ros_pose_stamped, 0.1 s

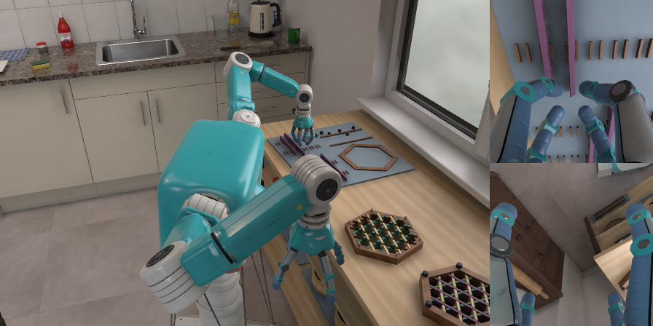R 302 -445 345, 0 0 -100, 83 56 0, 126, tips 0 -73 123, 72 0 123, 0 72 123, -72 0 123. L 256 606 74, 1 0 -100, 32 95 0, 26, tips 0 20 123, 20 0 123, 0 -20 123, -20 0 123. Base. Camera 293 -1094 974, -14 85 -51, 99 15 -3
right_pose: {position: {x: 0.3024, y: -0.4452, z: 0.3452}, orientation: {x: -0.467, y: -0.884, z: 0.001, w: 0.001}}
right_gripper: {position: 0.1261}
right_thumb: {thumb_x: 0.0000, thumb_y: -0.0726, thumb_z: 0.1232}
right_index: {index_x: 0.0724, index_y: 0.0000, index_z: 0.1233}
right_middle: {middle_x: 0.0000, middle_y: 0.0724, middle_z: 0.1233}
right_ring: {ring_x: -0.0724, ring_y: 0.0000, ring_z: 0.1233}
left_pose: {position: {x: 0.2556, y: 0.6064, z: 0.0743}, orientation: {x: 0.162, y: 0.987, z: -0.002, w: 0.005}}
left_gripper: {position: 0.0262}
left_thumb: {thumb_x: 0.0000, thumb_y: 0.0200, thumb_z: 0.1228}
left_index: {index_x: 0.0199, index_y: 0.0000, index_z: 0.1227}
left_middle: {middle_x: 0.0000, middle_y: -0.0196, middle_z: 0.1229}
left_ring: {ring_x: -0.0198, ring_y: 0.0000, ring_z: 0.1228}
base: {forward: 0.0000, left: 0.0000, turn_left: 0.000}

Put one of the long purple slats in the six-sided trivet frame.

right_pose: {position: {x: 0.3023, y: -0.4452, z: 0.3448}, orientation: {x: -0.467, y: -0.884, z: 0.001, w: 0.001}}
right_thumb: {thumb_x: 0.0000, thumb_y: -0.0725, thumb_z: 0.1232}
right_middle: {middle_x: 0.0000, middle_y: 0.0723, middle_z: 0.1233}
left_pose: {position: {x: 0.2312, y: 0.6522, z: 0.0742}, orientation: {x: 0.149, y: 0.989, z: -0.002, w: 0.004}}
left_gripper: {position: 0.0264}
left_thumb: {thumb_x: 0.0000, thumb_y: 0.0193, thumb_z: 0.1230}
left_index: {index_x: 0.0200, index_y: 0.0000, index_z: 0.1226}
left_middle: {middle_x: 0.0000, middle_y: -0.0197, middle_z: 0.1234}
left_ring: {ring_x: -0.0196, ring_y: 0.0000, ring_z: 0.1229}
base: {forward: 0.0000, left: 0.0001, turn_left: 0.000}
